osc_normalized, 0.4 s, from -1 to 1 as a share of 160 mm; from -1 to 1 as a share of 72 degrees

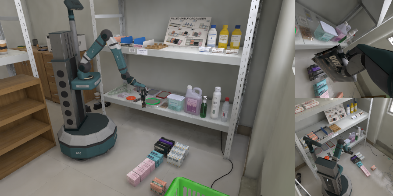R 569 -44 574, 19 -13 -97, 98 4 18, 17, tips 15 31 124, 21 63 125, 4 64 125. Base. Camera 683 -1653 1253, -4 92 -40, 100 4 -1

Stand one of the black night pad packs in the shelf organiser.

[-0.021, 0.090, 0.759, -0.012, -0.008, 0.034, 0.96, 0.000, -0.006, 0.001, 0.000, 0.000, 0.000, 0.000, 0.000, 0.000, 0.000, 0.000, 0.000]
